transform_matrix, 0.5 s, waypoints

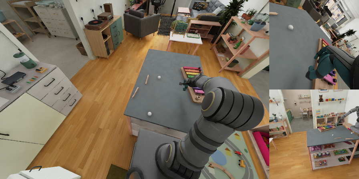R 563 -77 108, 0 -1 -100, 100 -7 0, 17, tips 14 18 90, 14 59 91, 5 36 63. Base. Head 15 52. Camera 38 178 663, 58 16 -80, 26 -97 0
matrix: 0.071 0.997 0.001 0.563 0.997 -0.071 -0.009 -0.077 -0.009 0.002 -1.000 0.108; gripper: 0.017; thumb: 0.014 0.018 0.090; index: 0.014 0.059 0.091; middle: 0.005 0.036 0.063
base: 0.000 0.000 0.000
head: 0.263 0.908

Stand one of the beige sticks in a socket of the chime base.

matrix: -0.547 0.837 -0.005 0.528 0.837 0.547 -0.006 0.082 -0.002 -0.008 -1.000 0.084; gripper: 0.013; thumb: 0.014 0.020 0.090; index: 0.014 0.058 0.091
head: 0.261 0.908
